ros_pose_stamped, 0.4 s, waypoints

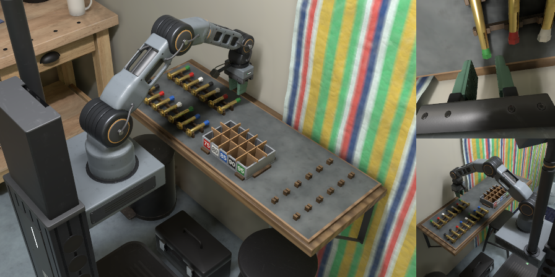R 627 39 91, 0 0 -100, 1 100 0, 29. Base. Camera -535 -1077 1216, 51 56 -65, 74 -67 1
pose: {position: {x: 0.6265, y: 0.0390, z: 0.0912}, orientation: {x: -0.005, y: -1.000, z: 0.000, w: 0.001}}
gripper: {position: 0.0294}
base: {forward: 0.0000, left: 0.0000, turn_left: 0.000}

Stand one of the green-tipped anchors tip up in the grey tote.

pose: {position: {x: 0.6352, y: 0.0395, z: 0.0341}, orientation: {x: -0.005, y: -1.000, z: 0.001, w: 0.003}}
gripper: {position: 0.0264}
base: {forward: 0.0001, left: 0.0000, turn_left: -0.001}
